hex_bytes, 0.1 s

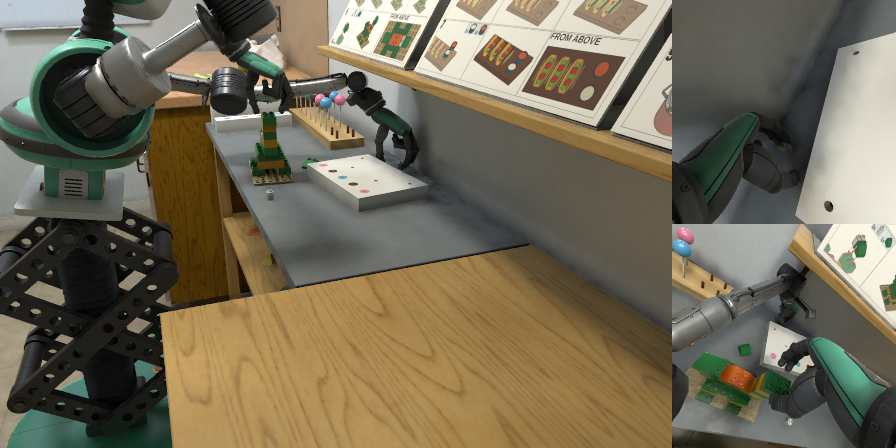R -160 271 1296, 1 100 1, 99 -1 15, 43, tips 15 17 124, 24 75 125, 7 75 125, -10 42 59, -22 41 53. L 144 426 1361, -1 100 -2, -95 0 33, 45, tips 15 -16 124, 24 -75 125, 6 -77 125, -10 -40 66, -21 -39 60. Base. Camera 1267, -1 40 91, 100 1 0

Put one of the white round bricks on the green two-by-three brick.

7268AF7E87FD7FD8687298008008008008008008008008008008008008008008008008008008008008009C38007EF800800800800800816800800800800800800800800800800
